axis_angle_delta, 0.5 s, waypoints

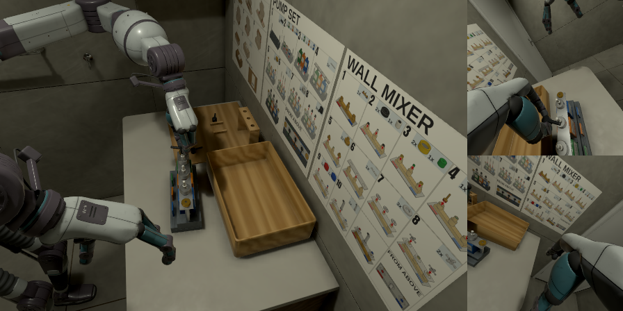R 613 -354 1210, 1 0 -100, 100 0 1, 119, tips 21 -14 152, 30 130 154, 6 130 154. L 703 35 1117, -2 0 -100, -45 89 1, 5, tips 21 -40 152, 24 -75 154, 9 -56 78. Camera 765 -637 1711, 10 72 -69, 99 -11 2

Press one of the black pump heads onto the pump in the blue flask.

right position: 0.0 0.0 0.0; rotation: 0.79 -0.45 0.40 0.1; thumb: 0.0 0.0 0.0; index: 0.0 0.0 0.0; middle: 0.0 0.0 0.0
left position: -0.3 -8.3 -0.7; rotation: -0.02 -0.02 1.00 15.2; gripper: 0.0; thumb: 0.4 -2.6 -1.0; index: 0.5 2.5 -1.0; middle: 0.0 0.0 0.0
